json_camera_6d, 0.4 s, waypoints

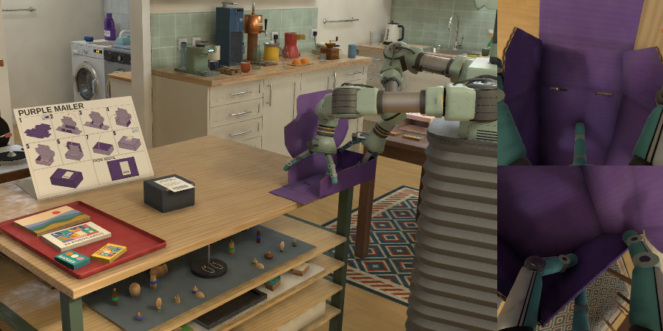R 403 -8 2239, -40 71 58, 22 -54 81, 56, tips 0 -13 142, 69 38 148, -14 10 146. L 235 45 2088, -16 98 13, -98 -17 9, 142, tips 0 112 126, 95 -54 129, -63 -36 146. Base. Camera 1587, 3 -95 -30
{"right": {"position": [0.403, -0.008, 2.239], "rotation": [-0.891, -0.450, -0.061, 0.217, -0.539, 0.814], "gripper": 0.056, "thumb": [0.000, -0.013, 0.142], "index": [0.069, 0.038, 0.148], "middle": [-0.014, 0.010, 0.146]}, "left": {"position": [0.235, 0.045, 2.088], "rotation": [-0.112, 0.115, -0.987, -0.981, -0.169, 0.092], "gripper": 0.142, "thumb": [0.000, 0.112, 0.126], "index": [0.095, -0.054, 0.129], "middle": [-0.063, -0.036, 0.146]}, "base": [0.000, 0.000, 0.000]}

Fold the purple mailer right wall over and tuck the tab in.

{"right": {"position": [0.404, -0.008, 2.240], "rotation": [-0.893, -0.447, -0.057, 0.217, -0.538, 0.815], "gripper": 0.056, "thumb": [0.000, -0.013, 0.142], "index": [0.070, 0.040, 0.147], "middle": [-0.013, 0.008, 0.146]}, "left": {"position": [0.235, 0.046, 2.088], "rotation": [-0.112, 0.118, -0.987, -0.982, -0.168, 0.091], "gripper": 0.142, "thumb": [0.000, 0.112, 0.127], "index": [0.099, -0.058, 0.124], "middle": [-0.064, -0.037, 0.147]}, "base": [0.000, 0.000, 0.000]}
